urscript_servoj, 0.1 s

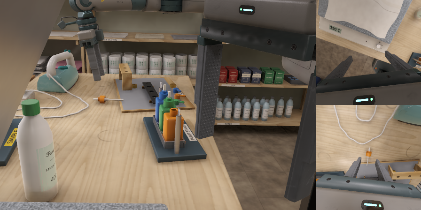R joints 90 18 -92 50 -83 97 34, 747 -184 971, -18 1 -98, -3 -100 0, 55. L joints 106 86 -86 103 96 -109 48, 444 599 1110, 0 0 -100, 50 -86 0, 128. Torso joints 721. Base. Camera 545 895 1278, -1 -93 -36, -100 0 3
servoj([1.5703, 0.3131, -1.5997, 0.8780, -1.4491, 1.6949, 0.5979]) # right
rq_move(145) # right
servoj([1.8486, 1.5052, -1.4925, 1.8062, 1.6720, -1.9078, 0.8460]) # left
rq_move(0) # left
set_torso([0.721])
set_base([0.000, 0.000, 0.0000])

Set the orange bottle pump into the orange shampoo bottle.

servoj([1.5223, 0.3103, -1.6105, 0.8701, -1.4724, 1.6413, 0.5803]) # right
set_base([0.000, 0.000, 0.0003])
